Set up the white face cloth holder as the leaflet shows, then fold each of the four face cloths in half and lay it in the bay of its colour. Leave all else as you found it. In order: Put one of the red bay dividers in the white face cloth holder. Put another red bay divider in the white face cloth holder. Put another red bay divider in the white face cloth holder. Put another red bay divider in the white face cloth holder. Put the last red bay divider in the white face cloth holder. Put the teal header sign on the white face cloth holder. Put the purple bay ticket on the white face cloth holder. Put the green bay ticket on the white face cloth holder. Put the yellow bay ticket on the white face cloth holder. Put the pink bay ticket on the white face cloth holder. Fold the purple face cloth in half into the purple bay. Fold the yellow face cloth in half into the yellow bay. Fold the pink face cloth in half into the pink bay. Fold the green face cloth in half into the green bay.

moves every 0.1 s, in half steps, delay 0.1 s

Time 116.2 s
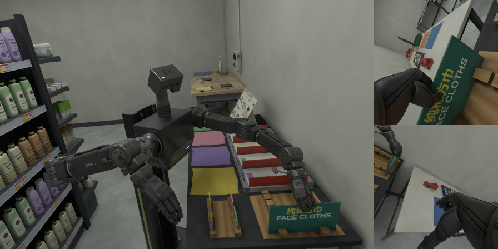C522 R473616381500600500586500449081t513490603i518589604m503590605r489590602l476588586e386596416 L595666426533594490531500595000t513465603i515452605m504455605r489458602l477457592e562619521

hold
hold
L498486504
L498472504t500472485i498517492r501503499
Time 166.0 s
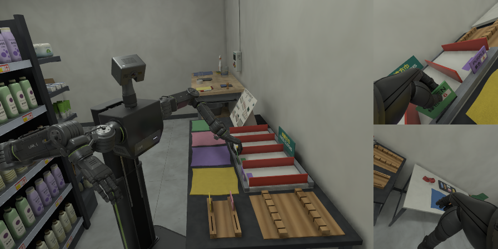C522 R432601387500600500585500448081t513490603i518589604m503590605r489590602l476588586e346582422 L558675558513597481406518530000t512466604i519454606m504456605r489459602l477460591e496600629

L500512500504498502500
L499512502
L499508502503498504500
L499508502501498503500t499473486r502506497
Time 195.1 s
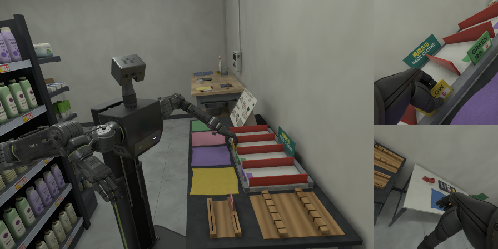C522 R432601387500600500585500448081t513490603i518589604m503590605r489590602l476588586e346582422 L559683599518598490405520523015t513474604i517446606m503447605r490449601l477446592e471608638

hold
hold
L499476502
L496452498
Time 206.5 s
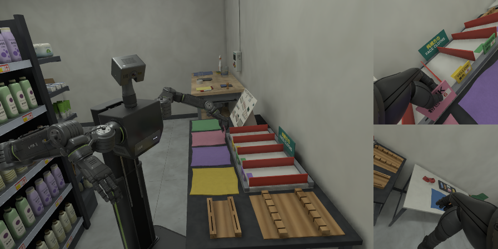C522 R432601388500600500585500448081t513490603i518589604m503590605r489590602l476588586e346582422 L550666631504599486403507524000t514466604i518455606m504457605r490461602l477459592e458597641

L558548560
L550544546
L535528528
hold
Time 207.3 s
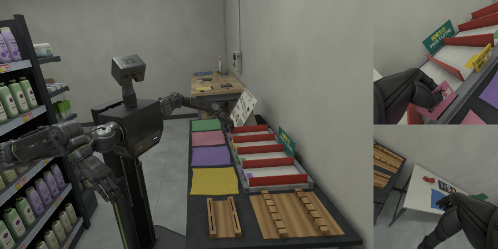C522 R432601388500600500585500448081t513490603i518589604m503590605r489590602l476588586e346582422 L560675641504599486403507524000t514467604i518455606m504457605r490461602l477459592e470607639

hold
L498502499498500499500
L498502499496502495500
L498504499492502493500
L498504499491504491500
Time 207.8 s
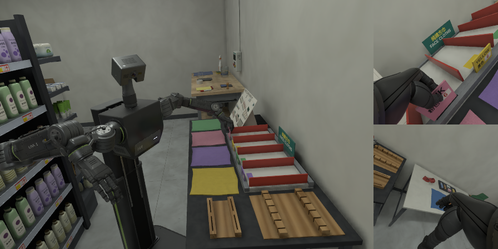C522 R432601388500600500585500448081t513490603i518589604m503590605r489590602l476588586e346582422 L560675641505599485404509525000t514467604i518455606m504457605r490461602l477459592e470607639

L498506499493502492500
L498504499494502494500m500502500
hold
hold
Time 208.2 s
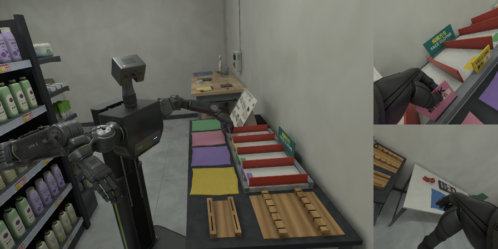C522 R432601388500600500585500448081t513490603i518589604m503590605r489590602l476588586e346582422 L560676641509598481404514526000t514467604i518455606m504457605r490461602l477459592e469611638

hold
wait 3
L499498497
hold
hold
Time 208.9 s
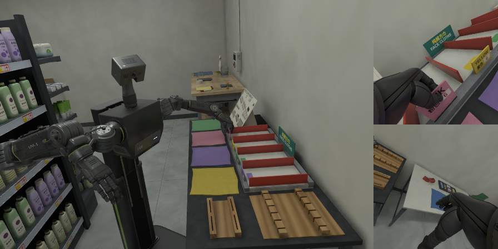C522 R432601388500600500585500448081t513490603i518589604m503590605r489590602l476588586e346582422 L560676641509598480404514526000t514467604i518455606m504457605r490461602l477459592e468611638

hold
L498502499
L497504501
L497508501
L499510502501500498500
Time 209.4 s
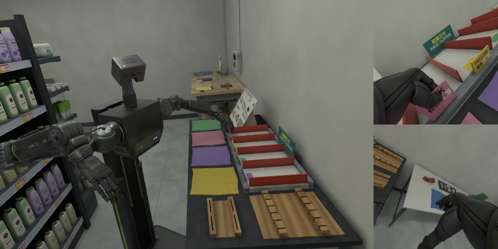C522 R432601388500600500585500448081t513490603i518589604m503590605r489590602l476588586e346582422 L560677641509598480404514526000t514467604i518455606m504457605r490461602l477459592e468611638

L500510500
L500510500t499473486i498524488m500503498
hold
hold
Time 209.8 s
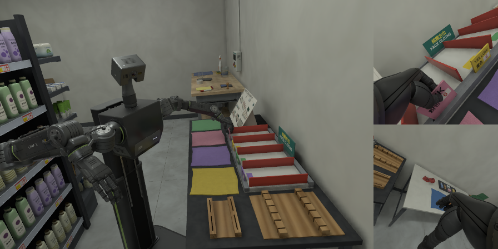C522 R432601388500600500585500448081t513490603i518589604m503590605r489590602l476588586e346582422 L560678641510598481404515526000t513467604i517455606m504457605r490461602l477459592e469612638

hold
L500504500
L500500500504500500500
L500498500506500501500
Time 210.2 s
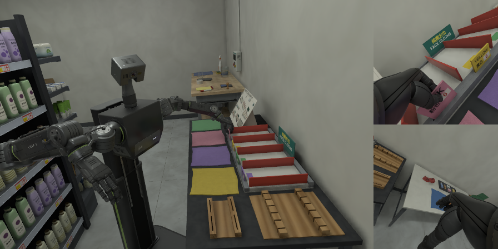C522 R432601388500600500585500448081t513490603i518589604m503590605r489590602l476588586e346582422 L560678641510598481404515526000t513467604i517455606m504457605r490461602l477459592e469613638

L500494500509500500500
L500494500509500500500
L499494502
L499496502504498500500
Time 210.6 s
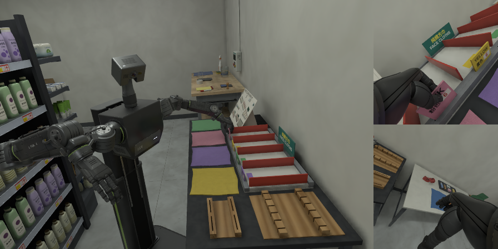C522 R432601388500600500585500448081t513490603i518589604m503590605r489590602l476588586e346582422 L560677641509598485404513526000t513467604i517455606m504457605r490461602l477459592e468611638

hold
hold
hold
hold
L498500499502500501500
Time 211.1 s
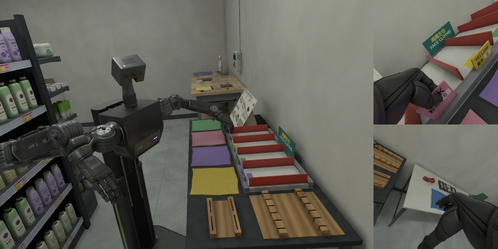C522 R432601388500600500585500448081t513490603i518589604m503590605r489590602l476588586e346582422 L560677641509599486404513526000t513467604i517456606m504457605r490461602l477459592e468610639

L499502497504500500500
L499504497
L499506497506500501500
L499508497
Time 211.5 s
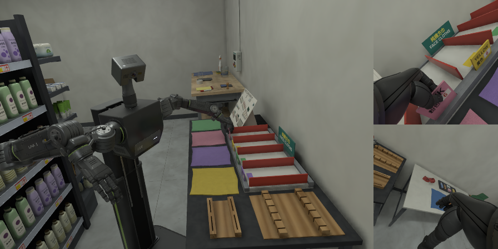C522 R432601388500600500585500448081t513490603i518589604m503590605r489590602l476588586e346582422 L560677641509599488404512526000t513467604i517456606m504457605r490461602l477459592e468609639

hold
L501504498
L500502500502500501500
hold
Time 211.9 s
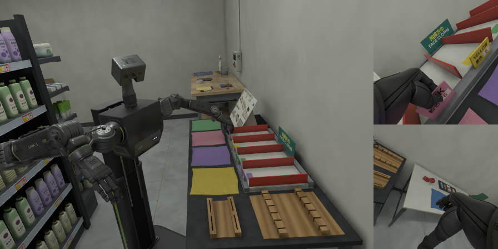C522 R432601388500600500585500448081t513490603i518589604m503590605r489590602l476588586e346582422 L560679641509599489404511526000t513467604i517456606m504457605r490461602l477459592e469609639

hold
Lm500502499r501505497
hold
L500502500
L500504500
L500508500
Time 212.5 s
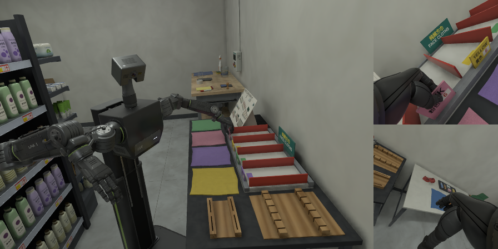C522 R432601388500600500585500448081t513490603i518589604m503590605r489590602l476588586e346582422 L560679641508599490404511526000t513467604i517455606m503457605r489461602l477459592e469609639

L498512499
L497512501
L497512501
L500512500
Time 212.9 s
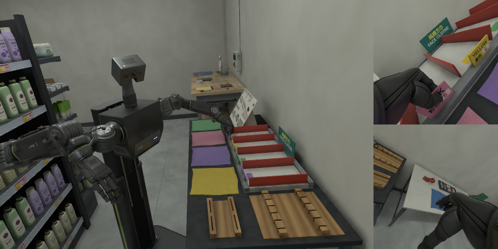C522 R432601388500600500585500448081t513490603i518589604m503590605r489590602l476588586e346582422 L560681641508599490404511526000t513467604i517455606m503457605r489461602l477459592e469610638

L500514500
hold
L500506500
hold
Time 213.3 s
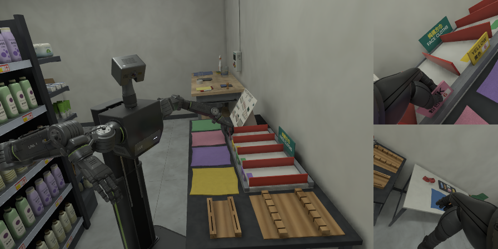C522 R432601388500600500585500448081t513490603i518589604m503590605r489590602l476588586e346582422 L560682641508599490404511526000t513467604i517456606m503457605r489461602l477459592e470611638

hold
hold
Lt500485494i500512495m500501499r501502499
Lt501500500i500501500m500501500r500501500
Lt500501500i500499500m500499500r500499500l500499500
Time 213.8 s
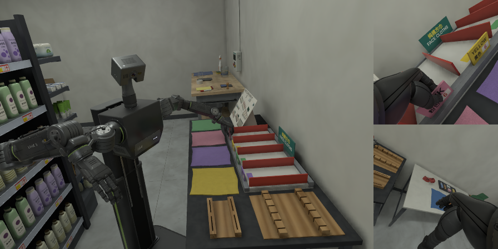C522 R432601387500600500585500448081t513490603i518589604m503590605r489590602l476588586e346582422 L560682641508599490404511526000t513467604i518455606m503457605r490461602l477459592e470611638

Lt500501500i499499500m500498500r500498500l500498500
Lt499501500i500495501m500497500r500497500l500497500
Lt499502499i500496500m500496500r500497500l500496500
Lt499507499i500490498m500492500r500492500l500490500
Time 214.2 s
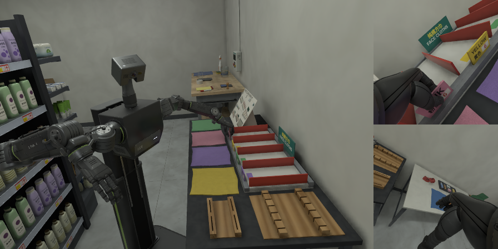C522 R432601388500600500585500448081t513490603i518589604m503590605r489590602l476588586e346582422 L560683641508599490404511526004t513470605i517453607m503455605r489458602l477457591e470611638

Lt500506500i500490499
Lt500503500i501492499r500493500l500492500
Lt500500501i501499500r500494500l500495500
hold
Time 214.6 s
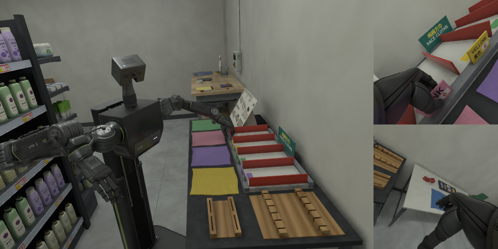C522 R432601388500600500585500448081t513490603i518589604m503590605r489590602l476588586e346582422 L560683641508599490404511526017t513476604i517444606m503447605r489450602l477447592e470611638

hold
hold
hold
hold
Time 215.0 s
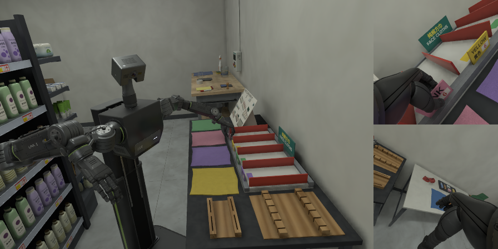C522 R432601388500600500585500448081t513490603i518589604m503590605r489590602l476588586e346582422 L560683641508599490404511526016t512475605i518447606m503447605r489447602l477445592e470611638

L498476499
L496452498
L485430494
L469420485500502500500
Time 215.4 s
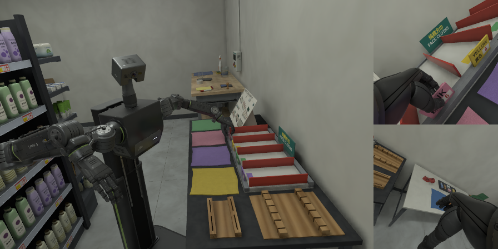C522 R432601388500600500585500448081t513490603i518589604m503590605r489590602l476588586e346582422 L560679641508599490404511526016t512475605i518447606m503447605r489447602l477445592e469609639

L443434471501510498500
L422454459501520498500
L411476454503530499500
L411490451504540500500
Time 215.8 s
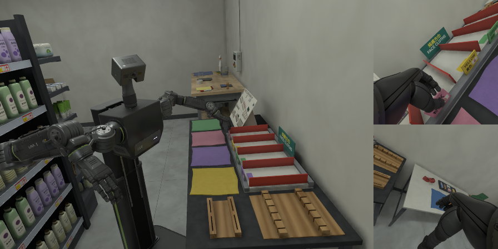C522 R432601388500600500585500448081t513490603i518589604m503590605r489590602l476588586e346582422 L551669636508599490406511532016t512475605i518447606m503447605r489447602l477445592e460603641

L413498450504546500500
L416502449504548502500
L417502447502550501500
L417502447502550501500
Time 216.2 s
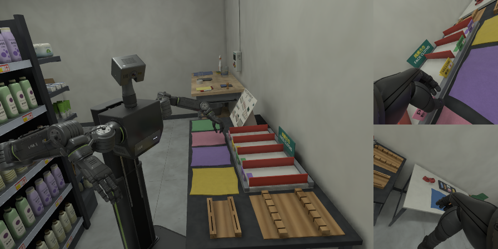C522 R432601388500600500585500448081t513490603i518589604m503590605r489590602l476588586e346582422 L537668628506599492416509554016t512475605i518447606m503447605r489447602l477445592e448603640

L420504447504550500500
L422506448504550500500
L423508449504550500500
L426508448504550502500
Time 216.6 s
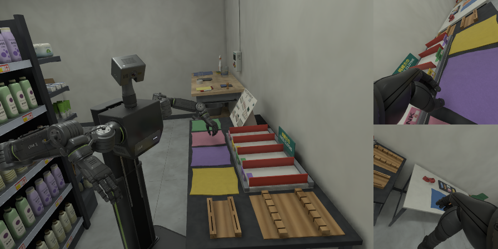C522 R432601388500600500585500448081t513490603i518589604m503590605r489590602l476588586e346582422 L525669620504600493433508574016t512475605i518447606m503447605r489447602l477445592e440604639

L428510449504550502500e485474499
L430512448504550502500e496454503
L433514447504550502500e504446505
L436516446504550502500e511448504
